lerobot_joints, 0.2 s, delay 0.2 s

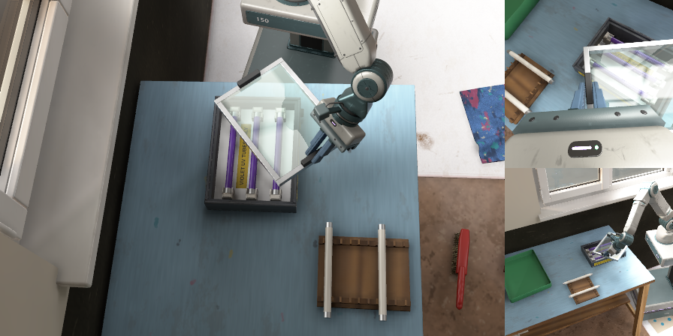R joints -9 31 32 104 114 -60 116, 582 181 133, 47 -39 -79, -63 -78 0, 13. Torso joints 436. Camera 1110 309 1381, -34 -18 -92, -28 95 -9
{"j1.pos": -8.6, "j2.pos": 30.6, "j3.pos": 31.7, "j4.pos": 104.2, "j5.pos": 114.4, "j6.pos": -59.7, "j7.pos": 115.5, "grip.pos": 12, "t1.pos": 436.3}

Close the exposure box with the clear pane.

{"j1.pos": -9.2, "j2.pos": 38.0, "j3.pos": 27.6, "j4.pos": 90.0, "j5.pos": 120.0, "j6.pos": -70.5, "j7.pos": 117.3, "grip.pos": 0, "t1.pos": 436.4}
